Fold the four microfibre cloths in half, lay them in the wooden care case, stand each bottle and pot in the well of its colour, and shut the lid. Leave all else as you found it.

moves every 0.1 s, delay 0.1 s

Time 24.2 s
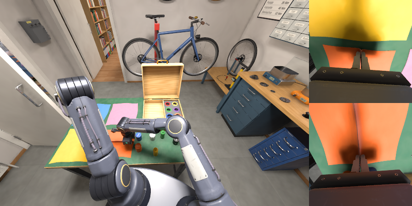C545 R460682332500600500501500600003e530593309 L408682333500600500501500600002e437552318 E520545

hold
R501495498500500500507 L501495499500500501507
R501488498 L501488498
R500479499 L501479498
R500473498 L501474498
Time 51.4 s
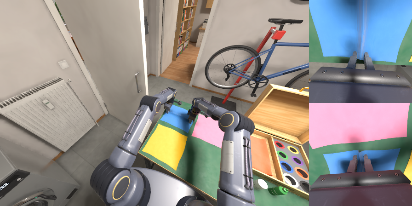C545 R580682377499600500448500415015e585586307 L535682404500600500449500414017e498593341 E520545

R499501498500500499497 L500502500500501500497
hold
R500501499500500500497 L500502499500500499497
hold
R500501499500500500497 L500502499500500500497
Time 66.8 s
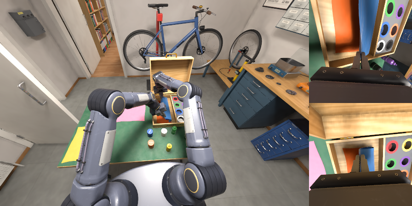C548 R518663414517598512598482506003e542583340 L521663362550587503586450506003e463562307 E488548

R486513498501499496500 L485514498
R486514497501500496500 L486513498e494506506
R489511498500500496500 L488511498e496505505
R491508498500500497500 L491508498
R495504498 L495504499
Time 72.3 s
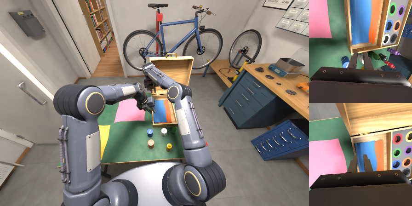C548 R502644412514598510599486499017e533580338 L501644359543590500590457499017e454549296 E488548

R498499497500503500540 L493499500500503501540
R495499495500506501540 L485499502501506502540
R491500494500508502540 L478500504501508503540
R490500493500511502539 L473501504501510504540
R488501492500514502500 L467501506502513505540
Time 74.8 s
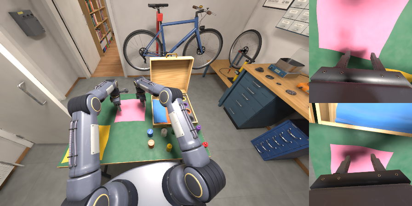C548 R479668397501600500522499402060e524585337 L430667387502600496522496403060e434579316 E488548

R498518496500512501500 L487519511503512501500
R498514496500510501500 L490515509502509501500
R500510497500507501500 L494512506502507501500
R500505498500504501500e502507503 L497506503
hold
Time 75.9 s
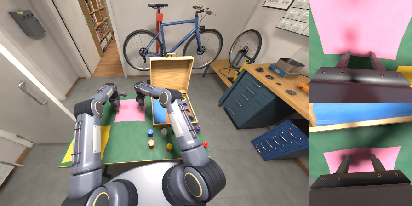C548 R477675396500600499506500400060e524588338 L425675392500600500506500400060e432588319 E488548

L501499498
hold
hold
R501504498 L501504499
R501509498501499499500 L501509499
R501511499 L500511499
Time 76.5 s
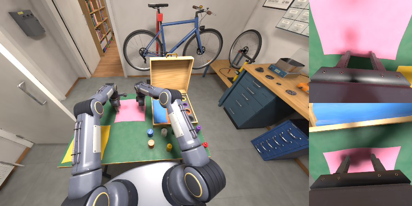C548 R478676395500600500506500400060e523589338 L425676392500600500506500400060e432589320 E488548

R501509499 L500509499501499500500
R501507499 L500507499
R501504499 L500504499
R500502499 L500502498
L501501498
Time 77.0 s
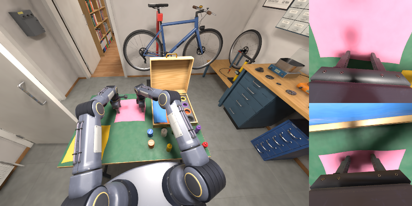C548 R478680396500600500507500400060e523591339 L425680393500600500507500400060e431591320 E488548

hold
R501501499
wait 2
R501501499500500500497 L500501499500500500497
R500501499501500500508
hold
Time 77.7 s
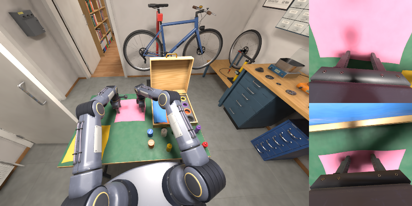C548 R478680396500600500507500400060e523591339 L425680393500600500507500400059e431591320 E488548

L501501498500500500508
R501501500500500500497 L501501499500500500497
hold
hold
R501501499501500500508 L500501499500500500508
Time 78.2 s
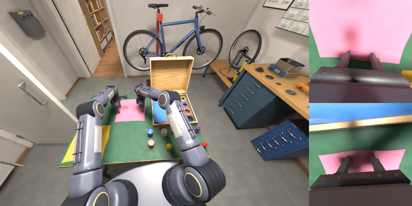C548 R478680396501600500507500400058e523591339 L425680393500600500507500400054e432591320 E488548

L500501499500500500497
R500501499500500500497
hold
R501501499 L501501499500500501508
R501501499501500500508 L501501499500500501497
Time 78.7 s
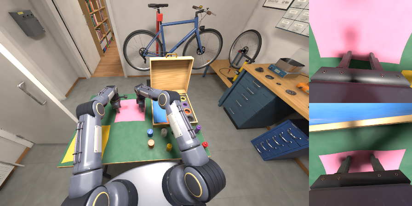C548 R478680396501600500507500400054e522591339 L425680393500600500507500400052e432591320 E488548

R501501499501500500497
R501501499500500500497
L501501498500500500508
L501501498500500500497
R500501499501500500497
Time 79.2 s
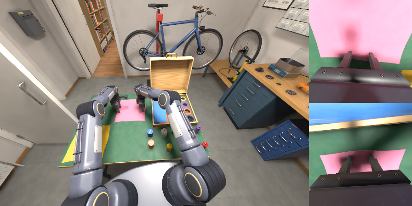C548 R478680396500600500506500400049e523591339 L425680393499600500507500400049e432591320 E488548

hold
R500501499500500500497 L500501499500500499496
hold
R501501499500500500497 L501501499500500500497
hold
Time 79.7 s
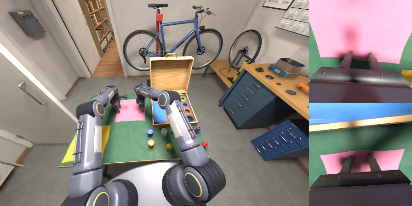C548 R478680396501600500506500400041e522591339 L425680393500600500507500400043e432591320 E488548

R501501499501500500497 L501501499500500500497
hold
R501501500500500500497 L500501498501500500497
hold
R500501499501500500497 L500501499500500500497
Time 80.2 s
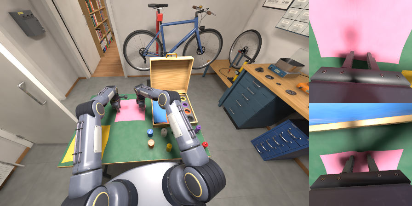C548 R478680396501600500506500400036e522591339 L425680393500600501507501400037e431590320 E488548

hold
R501501499500500500497 L501501499500500500497
hold
R501501500500500500497 L501501499500500500497
hold
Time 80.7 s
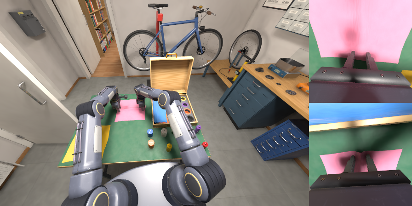C548 R478680396501600500506500400028e522591339 L425680393500600500507500400029e432591320 E488548

R501501499501500500497 L500501499500500500497
hold
R501501499500500500497 L500501499500500500497
hold
R501501500500500500497 L501501499500500500497
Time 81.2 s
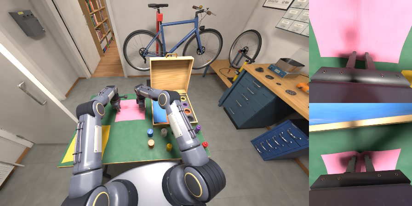C548 R478680396501600500506500400023e522591339 L425680393500600500507500400024e431591320 E488548

hold
R501501499501500500497 L501501499501500501497
hold
R501501499500500500497 L501501499500500500497
hold
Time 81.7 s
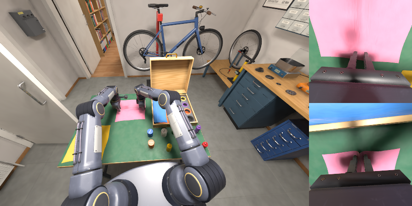C548 R478680396500600500506500400015e522591339 L425680393500600500507500400016e432591320 E488548

R501501499500500500497 L500501499500500500497
hold
R501501499500500500497 L500501499500500500497
hold
R501501499500500500497 L501501499500500500497
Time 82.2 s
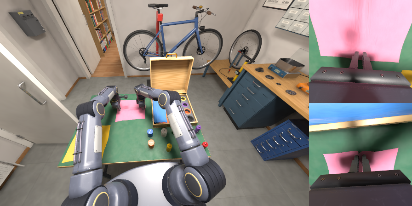C548 R478680396500600500506500400010e523591339 L425680393500600500507500400011e432591320 E488548

hold
R501501499500500500497 L501501499500500500497
hold
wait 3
R501501499501500500508 L502496498
L502491498501501500500
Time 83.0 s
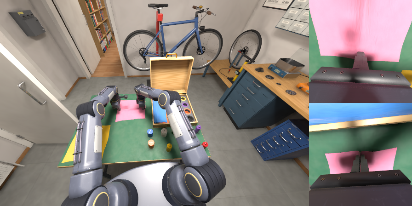C548 R478680396500600500506500400003e523591339 L425680393500600500507500400000e432591320 E488548

L502489499
L502491499
L502495499
hold
hold
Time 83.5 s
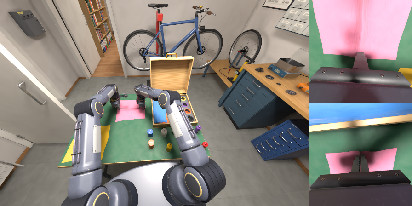C548 R478680396500600501506501400003e523590339 L426677393500600501506501400000e432588319 E488548

L501499499
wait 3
L500499499500500500540
L500499499500500500540
L501499499500500500540
L501499499500500500540
L501499499500500500540
L500499499500500500540
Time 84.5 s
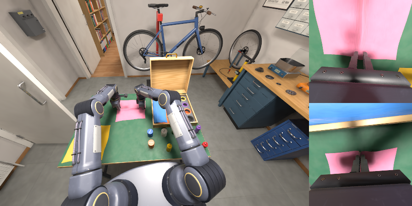C548 R478680396500600501506501400003e523590339 L426677393500600500506500400029e432588320 E488548

L500499499500500500533
hold
hold
hold
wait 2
L502504498
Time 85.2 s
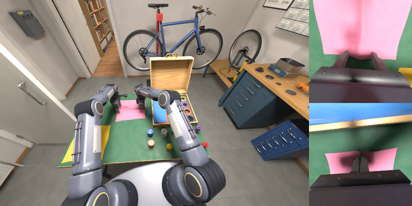C548 R478680396500600501506501400003e523590339 L426677393500600500506500400069e432588320 E488548

L502509498
L502510499
L502507499
L502504499
L501502499
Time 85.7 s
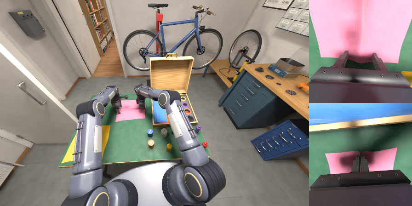C548 R478680396500600501506501400003e523590339 L427680393500600500506500400069e432590320 E488548

hold
hold
L501502499500500500497
L501502499500500500496
L501502499500500499508
hold
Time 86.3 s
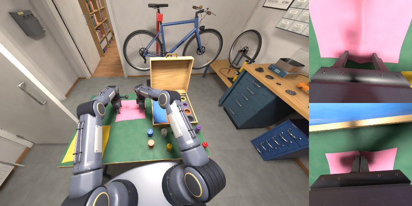C548 R478680396500600501506501400003e523590339 L427680393500600500506500400069e432591321 E488548

L501502498500500500497
hold
hold
hold
hold
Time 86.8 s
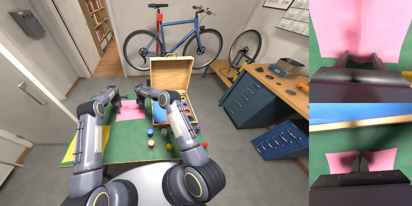C548 R478680396500600501506501400003e523590339 L427680393500600500506500400063e432591320 E488548

L501502498500500500497
hold
L501502499500500500497
hold
L501502499500500500497
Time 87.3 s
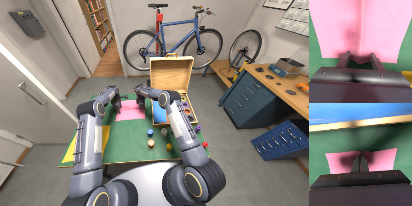C548 R478680396500600501506501400003e523590339 L427680393500600500506500400058e432591321 E488548

hold
L501502498500500500497
hold
L501502498500500499497
hold
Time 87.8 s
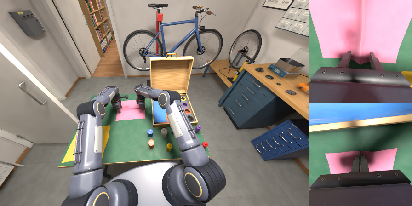C548 R478680396500600501506501400003e523590339 L427680393500600500506500400051e432591320 E488548

L500502498500500500497
hold
L500502499500500500497
hold
L501502498500500500497
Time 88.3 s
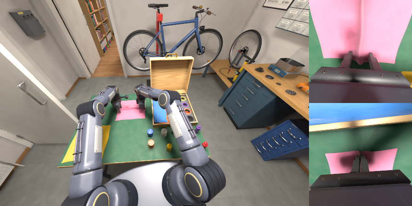C548 R477680396500600501506501400003e523590339 L427680393500600500506500400046e432591321 E488548

hold
L500502498500500500497
hold
L500502499500500500497
hold
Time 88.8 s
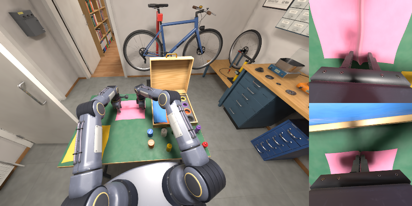C548 R478680396500600501506501400003e523590339 L427680393500600500506500400039e432591321 E488548

L501502498500500500497
hold
L500502498500500500497
hold
L500502499500500500497
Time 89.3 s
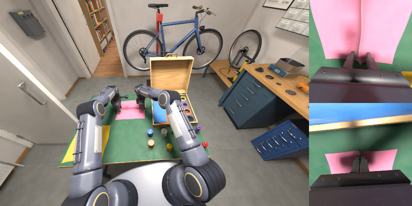C548 R478680396500600501506501400003e523590339 L427680393500600500506500400034e432591320 E488548

hold
L501502498500500500497
hold
L500502498500500500497
hold
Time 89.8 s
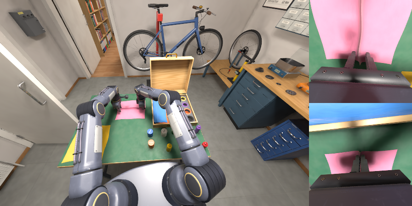C548 R478680396500600501506501400003e523590339 L427680393500600500506500400026e432591320 E488548

L500502499500500500497
hold
L501502498500500500497
hold
L500502498500500500497
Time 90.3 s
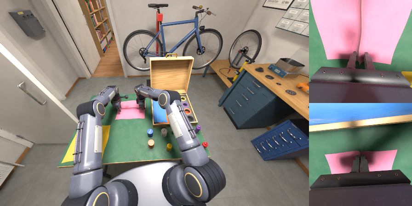C548 R478680396500600501506501400003e523590339 L427680393500600500506500400021e432591320 E488548

hold
L500502499500500500497
hold
L501502499500500500497
hold
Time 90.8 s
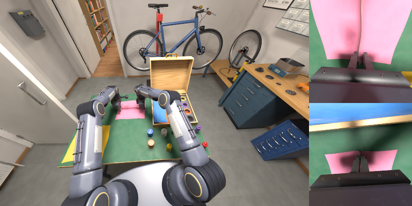C548 R478680396500600501506501400003e523590339 L427680393500600500506500400014e432591321 E488548

L501502498500500500497
hold
L500502498500500500497
hold
L500502498500500500497
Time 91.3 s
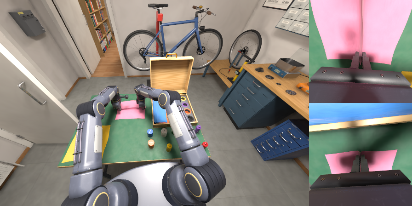C548 R478680396500600501506501400003e523590339 L427680393500600500506500400008e432591320 E488548

hold
hold
R500491499499500500507 L501492498
R500481499 L502481498499501499500
R500470499 L502470499
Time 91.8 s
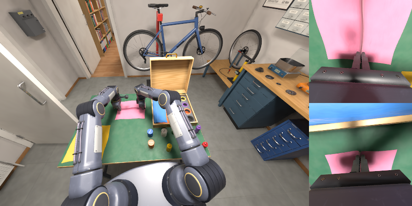C548 R478678396500600500506500400003e523589338 L427678392500600500506500400003e432588319 E488548

R501466498 L501467498500500500500
R501465498 L501465498
R501467498 L501466498
R501467499 L501466499
R502467499 L501467499
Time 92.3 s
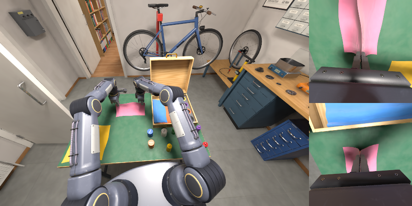C548 R478661395500600500506500400003e524579335 L427661392500600500506500400003e433580316 E488548

R504466500 L504467498500499500500
R506467500500498500500 L507468497500498500500
R510468501500496500500 L510468495500497500500
R513470502500496500500e508494500 L513469494500496500500
R514473502500496500500 L514472493500495500500
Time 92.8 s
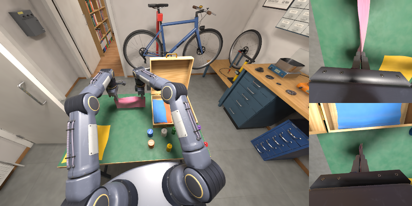C548 R481643396500600500510500400003e527573333 L431643391501600500509500400003e435572313 E488548

R512478502500496500500 L513478494500495500500
R507488500 L507488496
hold
hold
hold
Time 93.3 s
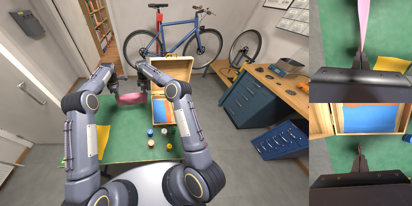C548 R485636397500600500514500401003e529571333 L435636390501600500514500401003e436568312 E488548

L500499498
hold
hold
R501499499500499500500
hold
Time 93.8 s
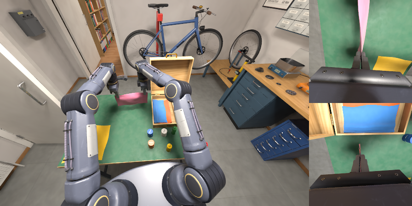C548 R485636397500600500514500401003e529571333 L435636390501600500514500401003e436568311 E488548

R500499498
R500499498
hold
hold
R508499501500497500500 L510498496500497501500
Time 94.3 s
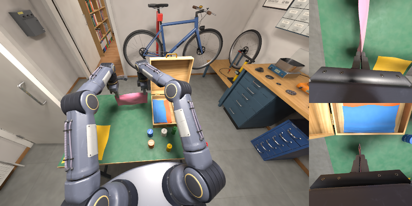C548 R485636397500600500515500401003e529571332 L434636390501600500514500401003e436568311 E488548

R517498503500493500500 L520497492499493501500
R527497505500489500500 L531496488498489500500
R532497507500487500500 L537497485497487499500e520491497
R535496509500486500500 L542497483496486499500e522492496
R534497508500485499500 L543497483496485499500
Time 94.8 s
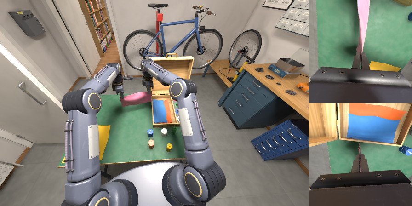C548 R496635401500600500532500405003e538569333 L449635385501600496531496405003e445563309 E488548

R532497508501484499500 L543497484496484498500
R530497508501485499500 L543497484496484497500
R529497509500485500500 L543498484496485497500
R526497508500484500500 L541498485496485497500
R523499507501484499500 L540499486496484497500
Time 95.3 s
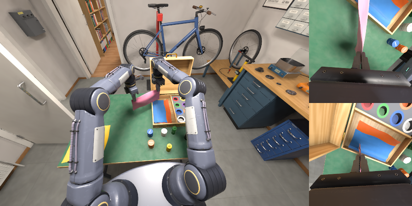C548 R513634406501600500558500418003e546570334 L472634377507599490557488419003e454560307 E488548

R521499507501485499500 L538499487497484497500
R519499507501484499500 L538499487497484496500
R516499506501484499500 L536499487497485495500
R513499505501485499500 L535500488497485495500
R512500504502485498500 L535500489497484495500
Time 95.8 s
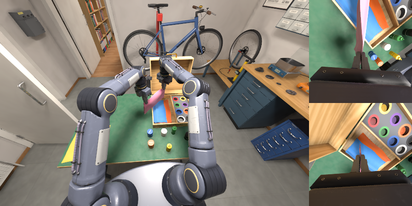C548 R523633410502600502579500439003e550571335 L492634370517598487577479440003e460558304 E488548

R511500504502484498500 L534500489497484495500
R509499503502484499500 L533500490497484495500
R509500503502484499500 L533500491497484494500
R509500503502485499500 L533501492498485494500
R508501502502485499500e510503501 L534501493498485493500
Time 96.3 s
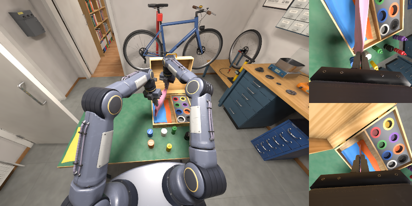C548 R529634413503600506594499465003e553571335 L511634366530595488589468467003e465556302 E488548

R508500501502485500500 L535501494498485493500
R509501502503484500500 L536501496499484493500
R510503501502484500500 L536503497500485493500e514501496
R511510501502486499500 L534511498500486493500e515505499
R511517500502487500500 L533518500500487492500e514508503
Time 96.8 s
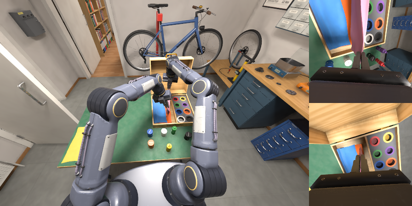C548 R534636415501599510600500493003e560571334 L530636364543590497590456493003e471557301 E488548

R509519500502490500500 L527519500500490493500e510509505
R506516500501493500500 L520516500500492495500
R502509499500496500500 L510509499
hold
hold
